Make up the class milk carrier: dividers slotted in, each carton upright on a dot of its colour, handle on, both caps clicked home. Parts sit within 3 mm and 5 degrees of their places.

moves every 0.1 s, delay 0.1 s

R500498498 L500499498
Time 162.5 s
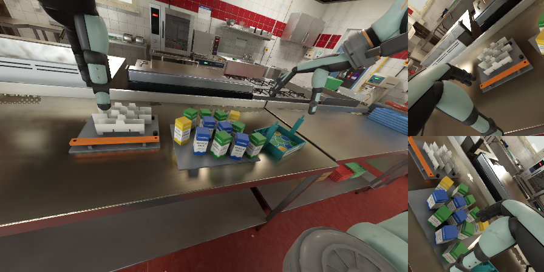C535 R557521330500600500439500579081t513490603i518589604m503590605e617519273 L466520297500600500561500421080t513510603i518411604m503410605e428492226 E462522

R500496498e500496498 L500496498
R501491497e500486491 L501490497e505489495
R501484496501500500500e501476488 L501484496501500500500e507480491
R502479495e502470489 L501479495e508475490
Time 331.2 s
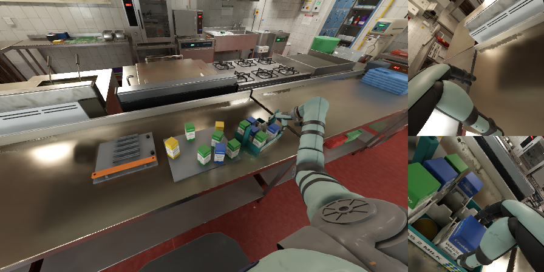C545 R595616387499600501441499581059t509505604i518578606m503575606e587597306 L346557270500600500589500454080t513510603i518411604m503410605e376525186 E478541

hold
hold
Ri500498500
R500498499
R499498499
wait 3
R500490498t504501500i500497499m500498499e498498504
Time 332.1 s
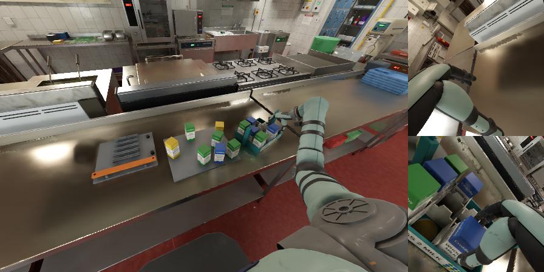C545 R595616387499600501441499581057t509505604i518575606m503574606e587597306 L346557270500600500589500454080t513510603i518411604m503410605e376525186 E478541

R500479498t504504500i500499499
R496466497t503501500m500498500
R490459494i500499500
R477464487i500499500
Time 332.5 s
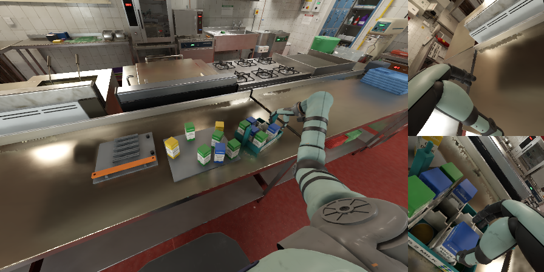C545 R594607386499600501441499581053t512507604i518573605m503572605e588594307 L346557270500600500589500454080t513510603i518411604m503410605e376525186 E478541

R465475480e496509495
R458487477e493516490
R455496476499500500500e494518488
R454499475e495516488
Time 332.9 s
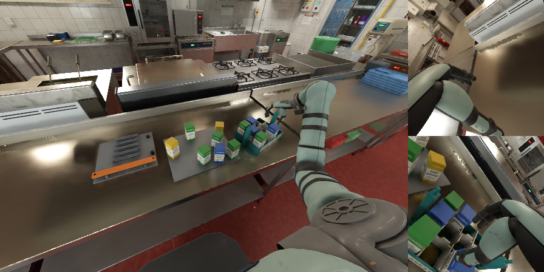C545 R581596379500600502441499581053t512507604i518572605m503572605e587598305 L346557270500600500589500454080t513510603i518411604m503410605e376525186 E478541

R454499475e495514489
R455500475e494512490
R455500475499500501500e494510492
R455500475e494508495
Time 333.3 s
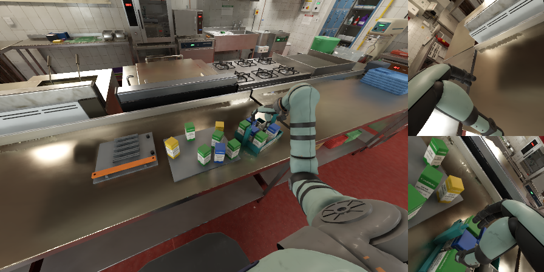C545 R561596368501600501442500581053t512507604i518572605m503572605e585604300 L346557270500600500589500454080t513510603i518411604m503410605e377525186 E478541

R456503476e492508495
R461513479e486513492
R469521483e481519487
R482523489e482518485
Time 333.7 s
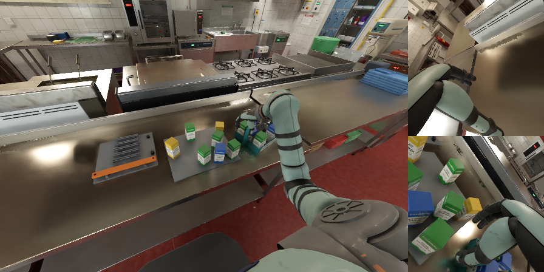C545 R542599358501600501442500581053t512507604i518572605m503572605e581609297 L346557270500600500589500454080t513510603i518411604m503410605e377525186 E478541

R494519495e487513486
R500510498
R501503499
hold
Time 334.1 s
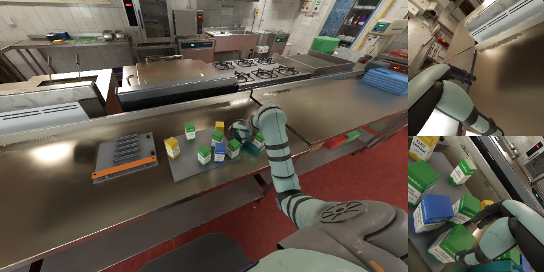C545 R537607355500600500442500581053t512507604i518572605m503572605e575615291 L346557270500600500589500454080t513510603i518411604m503410605e377525186 E478541

hold
R502503500
R503508500
R502511500499501500500
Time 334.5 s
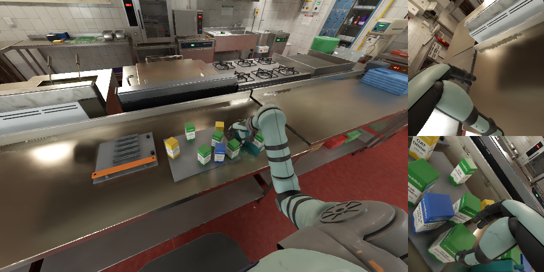C545 R537609355500600500442500581053t512507604i518572605m503572605e575615291 L346557270500600500589500454080t513510603i518411604m503410605e377525186 E478541

R502513500
R501512499500500500500
R501509499e493506492
R501505499e494504496
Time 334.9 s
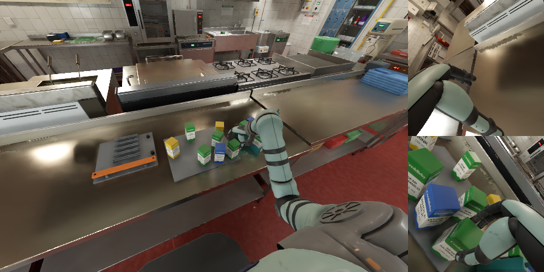C545 R537614355500600499442501582053t512507604i518572605m503572605e574617287 L346557270500600500589500454080t513510603i518411604m503410605e377525186 E478541

hold
hold
hold
Rt502513500i500494500m500494500
Rt501512500i501496501m500496501
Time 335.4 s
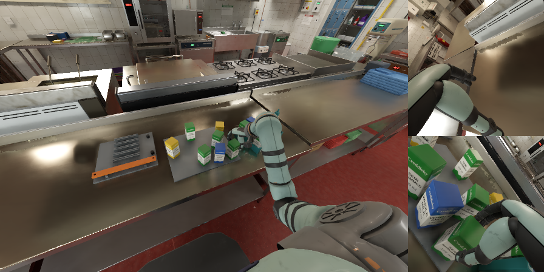C545 R537616355500600500442501582052t513507604i518572605m503572605e573618286 L346557270500600500589500454080t513510603i518411604m503410605e377525186 E478541

Rt501511500i501496501m500496501
Rt501511500i501496501m500496502
Rt501513499i501496501
Rt501514499m499496501
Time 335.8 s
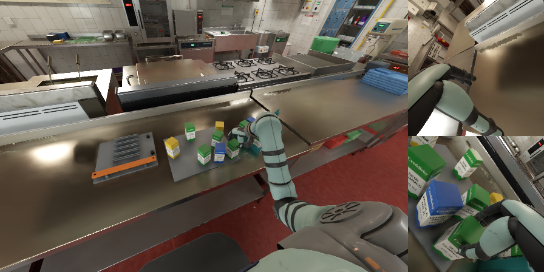C545 R537616355500600500442500582040t514516605i519569606m503569607e573618286 L346557270500600500589500454080t513510603i518411604m503410605e377525186 E478541

Rm499494500
Rt500514498i500494500
Rt499514498
hold
hold
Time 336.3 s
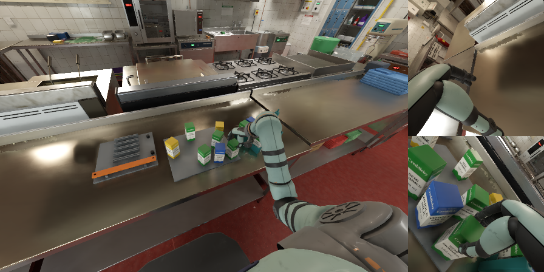C545 R537615355500600500442500582039t513518606i519569607m502569608e573618287 L346557271500600500589500454080t513510603i518411604m503410605e377525186 E478541

R501491500
R501480500
R501466500
R501453499
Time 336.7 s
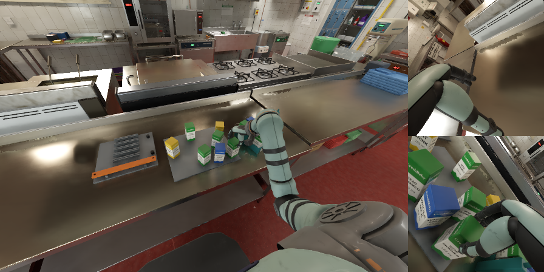C545 R537612355500600499442501582039t513518606i519570607m502570609e574616289 L346557270500600500589500454080t513510603i518411604m503410605e377525186 E478541

R501447499e523466534
R502446500e524460533
R506448505e523456530
R511453512e520457525
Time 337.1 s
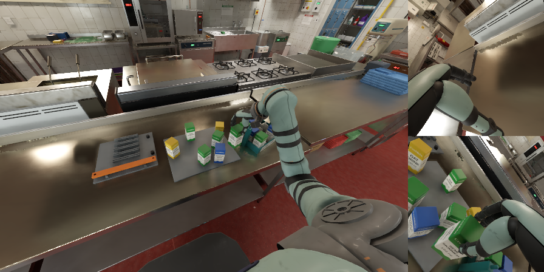C545 R537590355501600500442501582039t513518606i519570607m502570609e584602303 L346557270500600500589500454080t513510603i518411604m503410605e377525186 E478541

R520466524e515466517
R528480533500499501500e505480511
R533490537e493492510
R534497539501499500500e485497511
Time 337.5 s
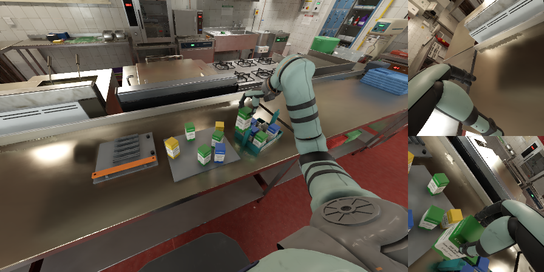C545 R545576366500600499442501581039t513518606i519570607m502570609e590587312 L346557270500600500589500454080t513510603i518411604m503410605e377525186 E478541

R533499540e482495513
R533499539e482490515
R533500539e483485516
R533500539501500499500e485478517
